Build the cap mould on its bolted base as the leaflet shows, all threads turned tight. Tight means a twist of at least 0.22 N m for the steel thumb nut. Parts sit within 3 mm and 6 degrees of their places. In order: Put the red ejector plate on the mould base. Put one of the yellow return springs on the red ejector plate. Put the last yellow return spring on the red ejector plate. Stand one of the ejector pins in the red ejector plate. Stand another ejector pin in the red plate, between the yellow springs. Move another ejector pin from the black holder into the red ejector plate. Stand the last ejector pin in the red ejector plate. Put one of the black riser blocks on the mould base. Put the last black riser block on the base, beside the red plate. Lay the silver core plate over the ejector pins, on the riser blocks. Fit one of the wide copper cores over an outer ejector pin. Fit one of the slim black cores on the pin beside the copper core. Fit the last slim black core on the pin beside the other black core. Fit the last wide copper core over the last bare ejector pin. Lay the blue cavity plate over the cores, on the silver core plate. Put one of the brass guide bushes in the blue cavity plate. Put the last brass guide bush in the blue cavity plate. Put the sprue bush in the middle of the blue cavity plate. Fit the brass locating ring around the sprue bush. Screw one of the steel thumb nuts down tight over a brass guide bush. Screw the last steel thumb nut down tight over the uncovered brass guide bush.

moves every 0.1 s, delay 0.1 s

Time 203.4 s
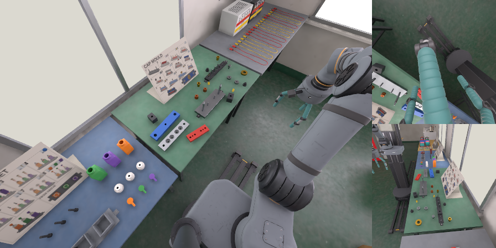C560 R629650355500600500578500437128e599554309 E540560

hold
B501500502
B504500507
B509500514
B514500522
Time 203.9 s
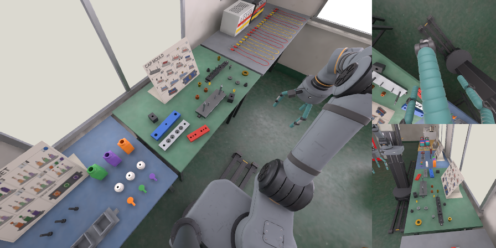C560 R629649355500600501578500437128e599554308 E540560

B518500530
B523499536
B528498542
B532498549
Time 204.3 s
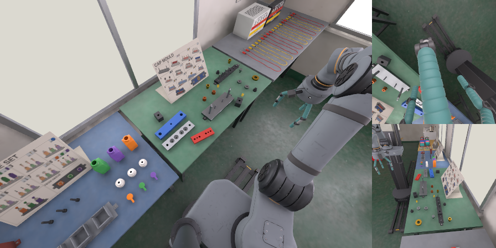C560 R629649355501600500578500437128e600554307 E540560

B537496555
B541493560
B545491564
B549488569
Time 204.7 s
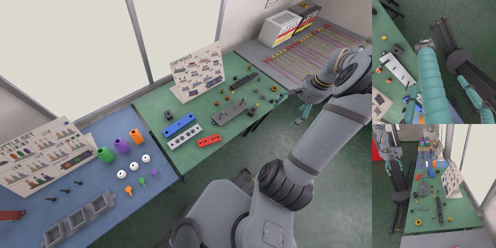C560 R629650355501600500578500437128e599554306 E540560

B552483573
B555479576
B556476578
B557472580
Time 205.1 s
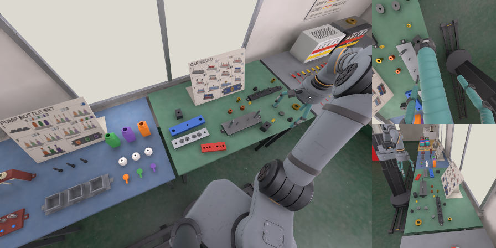C560 R629650355501600500578500437128e599554306 E540560

B556467582
B554462583
B553460583
B550457582
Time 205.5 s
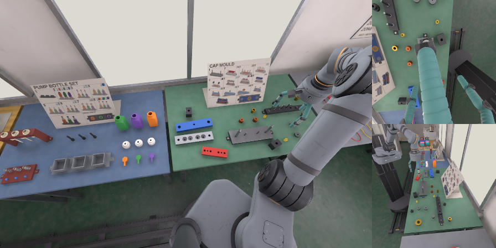C560 R629650355500600500578500437128e598554307 E540560

B545454581
B541453579
B536453576
B531454573
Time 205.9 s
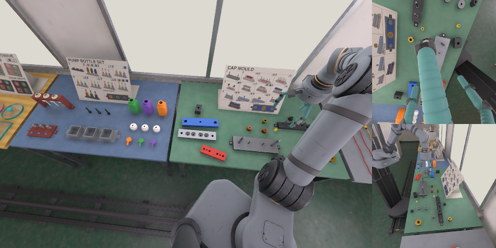C560 R629650355500600500578500437128e598554308 E540560

B527456570
B522458566
B518461561
B515464555
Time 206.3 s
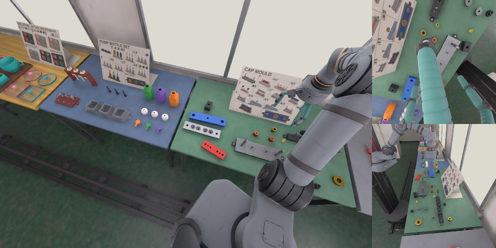C560 R629650355500600500578500437128e599554308 E540560

B511468549
B508472543
B506477537
B505481531
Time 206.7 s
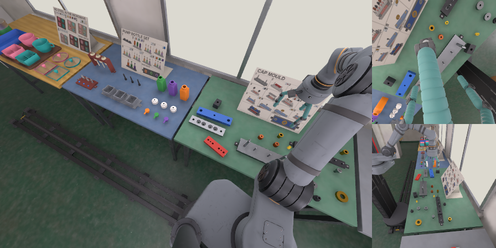C560 R629650355500600500578500437128e599554309 E540560

B503486523
B501490516
B501495509
hold
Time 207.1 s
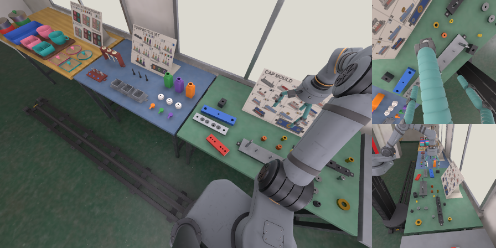C560 R629650355501600500578500437128e599554309 E540560

hold
hold
hold
hold
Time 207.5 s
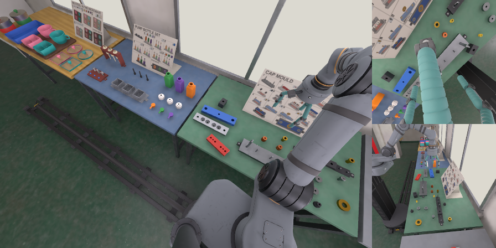C560 R629650355500600500578500437128e599554309 E540560

hold
hold
hold
R499494500500500500464
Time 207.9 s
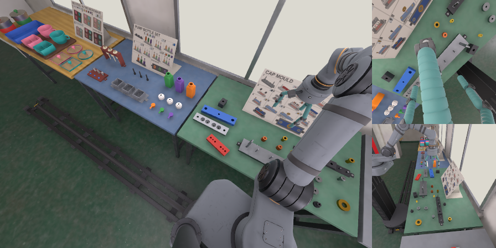C560 R629650355500600500578500437128e599554308 E540560

R496490499
R485497497500499500500
R471509495500498500500
R462520494500496500500
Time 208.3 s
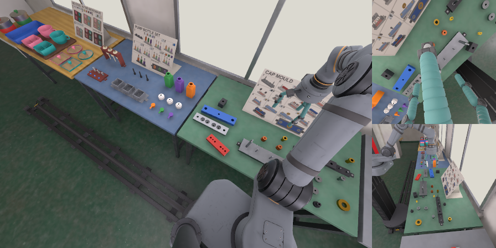C560 R624648354500600501578500438111e596552307 E540560

R459528492500495500500
R458531491499494500500
R458531491499493500500
R457531492500493500500
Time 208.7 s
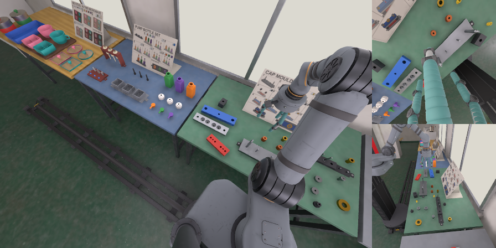C560 R606661350501600500583500444092e587550308 E540560

R457531492500493500500
R458531491500493501500
R458532491500493501500
R458532492500493500500
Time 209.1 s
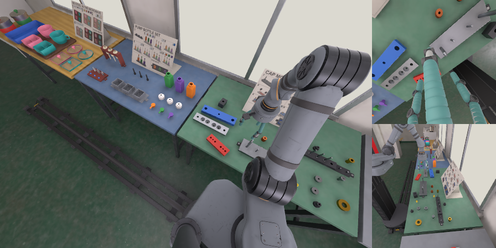C560 R588675346500600500589500454092e578552314 E540560

R457531492500493500500
R457531491500493500500
R458531491500493501500
R459530492500494501500
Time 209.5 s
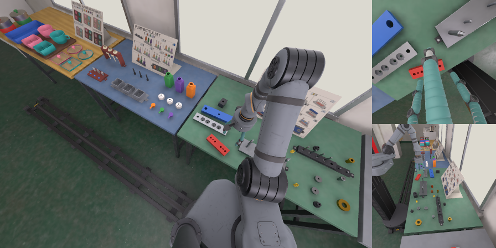C560 R569689342501600500593499464092e567558323 E540560

R462529493500495500500
R470525494500496500500
R480519496
R490515498
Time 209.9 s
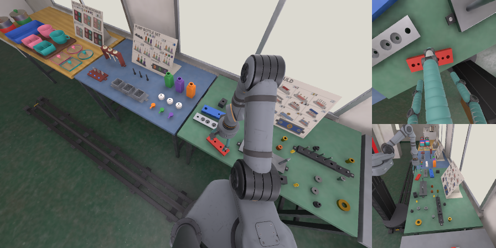C560 R554701339500600500595500470092e555568331 E540560

R496512500
R499506500
hold
hold
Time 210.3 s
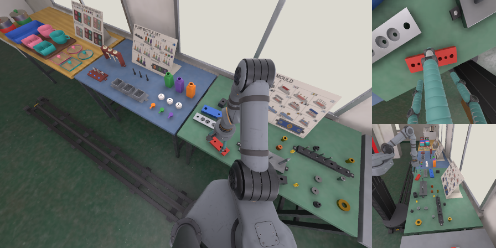C560 R552705339500600500595500470092e552573334 E540560

hold
R500504500
R500509501
R500514501
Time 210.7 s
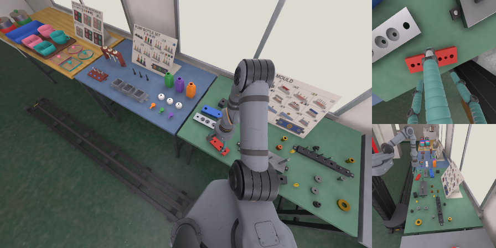C560 R552707339500600500595500470092e552573334 E540560

R500518501
R500516501
R500512501
R500509500
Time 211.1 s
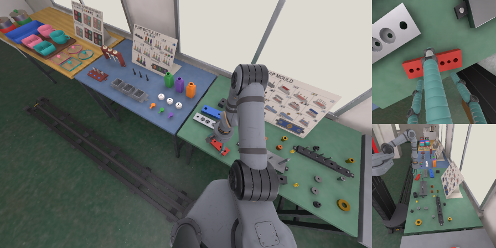C560 R552713339500600500595500470092e552580337 E540560

R500507500
hold
hold
hold
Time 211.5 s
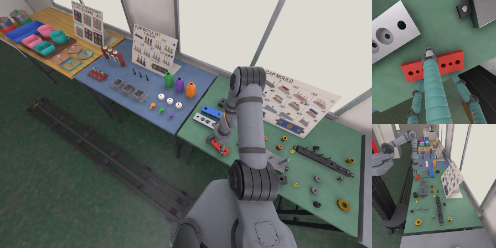C560 R552716339500600500595500470092e552583338 E540560

R500500499500500500468
hold
hold
hold
hold
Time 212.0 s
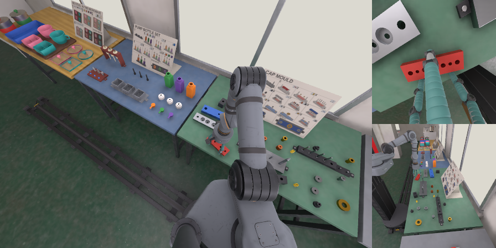C560 R552716339500600500595500470078e552583338 E540560

hold
hold
hold
hold
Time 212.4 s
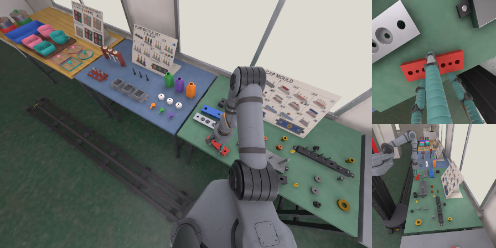C560 R552716339500600500595500470071e552583338 E540560

hold
R500499500
R500495500
R500489500
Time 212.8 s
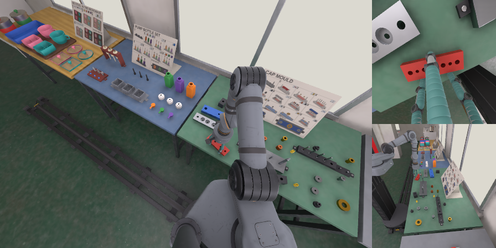C560 R552716339500600500595500470070e552583338 E540560

R500479500
R500469500
R502459500
R506454498500499500500
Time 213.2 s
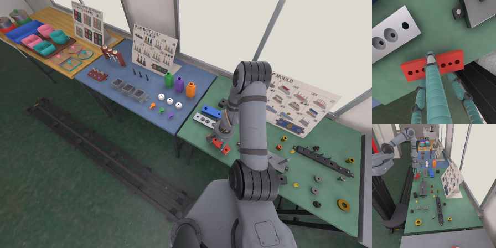C560 R552707339500600500595500470070e552575334 E540560

R516456495500498500500
R527461492500496500500
R538471490499495500500
R545481489499495500500
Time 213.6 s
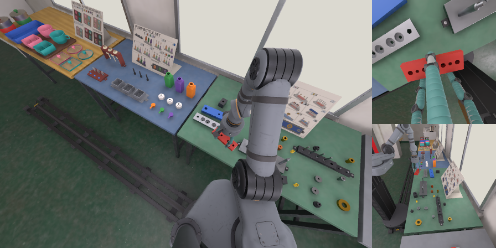C560 R559688337500600501596500473070e558557322 E540560

R548488488500494500500
R548491487500494500500
R548492486500494500500
R548492486500494499500
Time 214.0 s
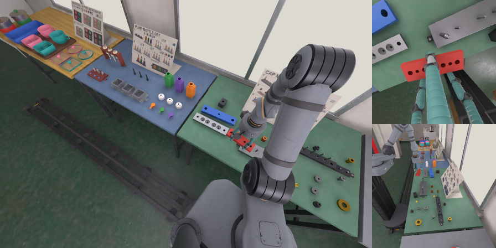C560 R579682332500600500598501482070e575552315 E540560

R548492487500495499500
R548493487500495500500
R548499488500494500500
R546507488500494499500
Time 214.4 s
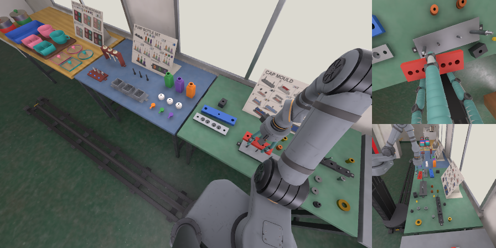C560 R601679327499600500600501491070e591550307 E540560

R536522490500495499500
R524534494500497499500
R512535497
R504529499
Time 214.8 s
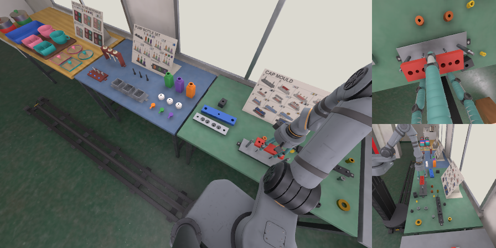C560 R617688323499600500600501499070e607558309 E540560

R500519500
R499512500
R499505500
R499501500
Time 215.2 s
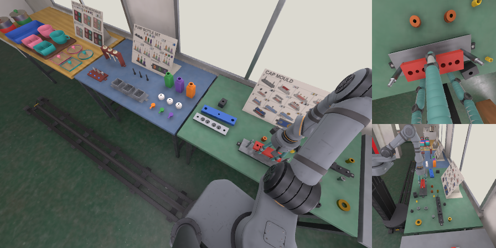C560 R618698322500600500600500498070e612566314 E540560

hold
hold
R500500500
R501502500
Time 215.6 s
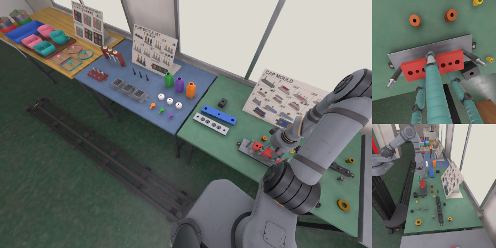C560 R618699322500600500600500498070e612567314 E540560

R501503500
R501504500
R500504500
R500504500
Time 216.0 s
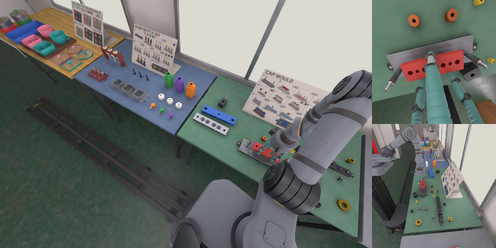C560 R618701322500600500600500498070e612568315 E540560

R500504500
R500505500e495506501
R500505500e494506499
R499503501
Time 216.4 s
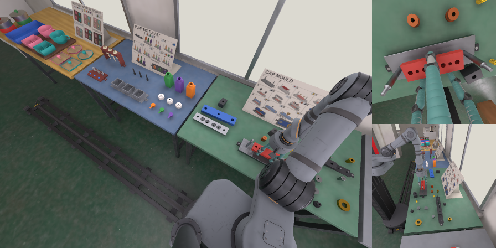C560 R618703322500600500600500499070e612571315 E540560

R500502501
R500504500
R500505500
R500505500
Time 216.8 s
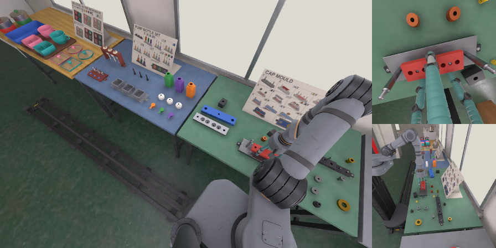C560 R618705322500600500600500498070e612573316 E540560

R500505500
R500504500
R500504500500500499500
R500504500
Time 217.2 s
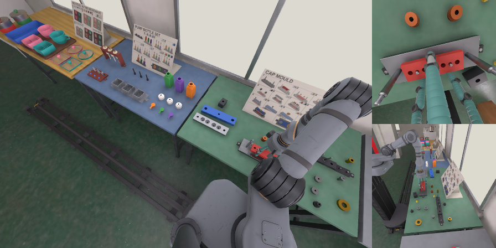C560 R618708322500600500600500498070e612575316 E540560

R500504500
R500503501
R500503500
R500502501
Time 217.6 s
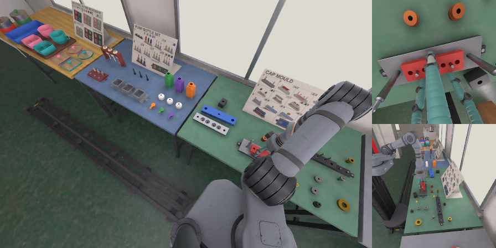C560 R618710322501600500600499498070e611578315 E540560

R500501500
R500500500
hold
hold
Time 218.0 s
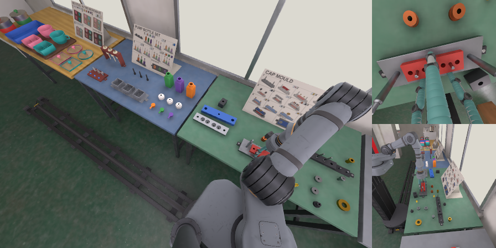C560 R618711322501600500600499498070e610579315 E540560

R500500500500500500515
hold
hold
hold
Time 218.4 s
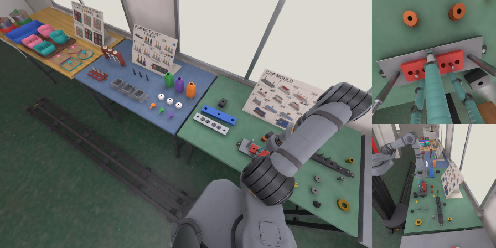C560 R618711322501600500600499498079e610579315 E540560

hold
hold
R500498500
R500494500
R500486500
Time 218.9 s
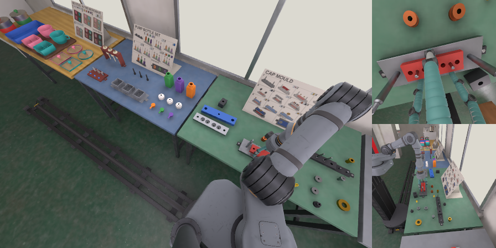C560 R618710322501600500600499498085e610579315 E540560

R500476500e503477499
R502465500
R506456500
R514456501
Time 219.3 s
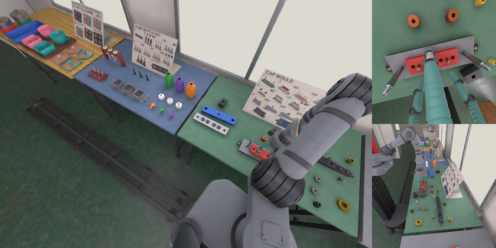C560 R619700323501600500600499498085e610568314 E540560

R527462504
R540473507
R550487509
R555496510
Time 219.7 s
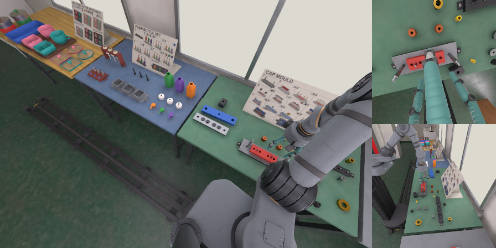C560 R630683325501600500600499498085e611557305 E540560

R555500509
R553505509501500500500
R551512509
R544524508
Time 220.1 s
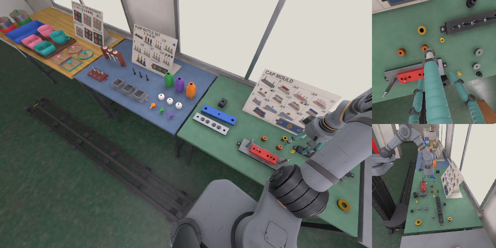C560 R653683329500600499600500499085e624566303 E540560

R531536506
R518539504
R507533502
R502524501
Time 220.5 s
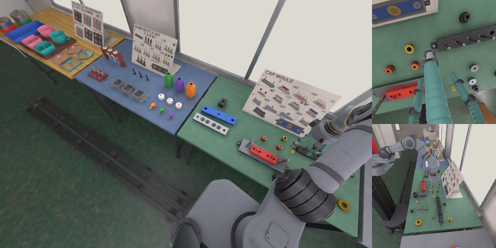C560 R667697331499600499600501498085e635582304 E540560

R500517500
R500511500
hold
hold
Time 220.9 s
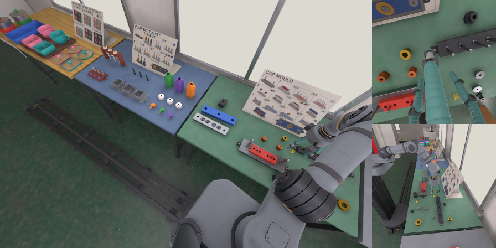C560 R668705332500600500600500499085e637588306 E540560

hold
R500503500500500500460
R500508500500500500460
R500514499500500500460
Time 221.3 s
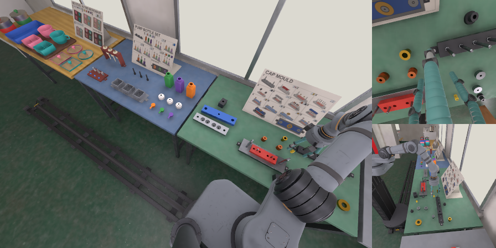C560 R668705332500600500600500498084e637589306 E540560

R500517499500500500460
R500516499500500500460
R500512500500499500467
R500509500
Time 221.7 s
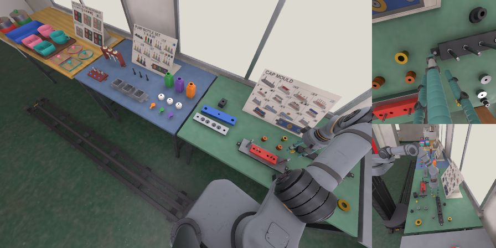C560 R668712331500600500600500498053e638594306 E540560

R500507500
hold
hold
hold
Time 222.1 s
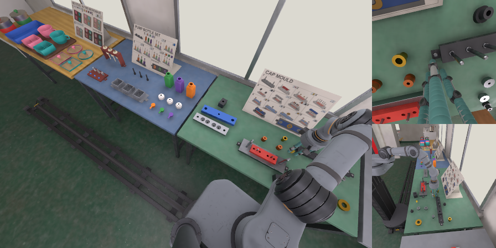C560 R668715331500600500600500499029e638597307 E540560

R500500500500501500481
hold
hold
hold
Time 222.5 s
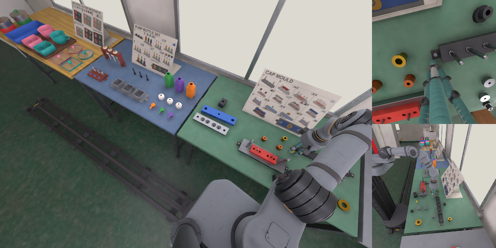C560 R668715331500600500600500498019e638597307 E540560

hold
hold
R500500500500499500495
hold
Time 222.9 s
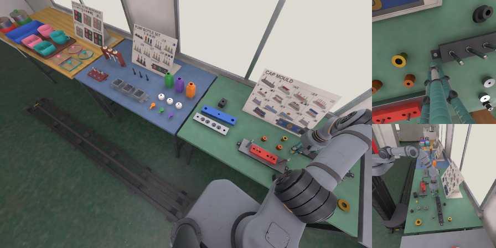C560 R668715331500600500600500499014e638597307 E540560

hold
hold
R500497500
R499492500
R494486500
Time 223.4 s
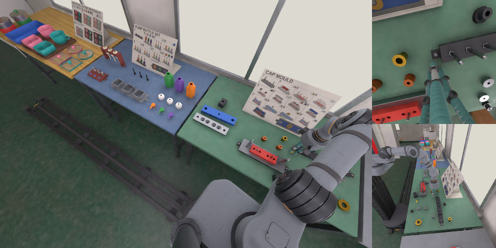C560 R668714331500600500600500499014e638596307 E540560

R485480499
R472479499
R458482500
R450486500
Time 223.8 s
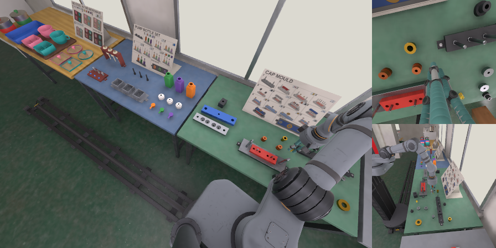C560 R659706331501600501600499499014e634586307 E540560

R448488500
R449488499
R449488499
R449488499500501500500
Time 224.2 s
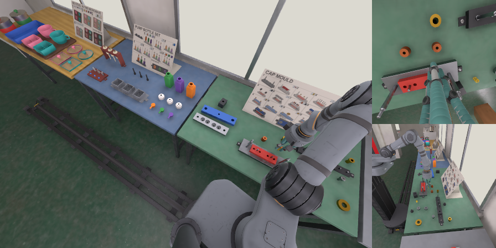C560 R637700331501600501600499499014e621574312 E540560

R450488500
R454490500
R463494499
R475500499
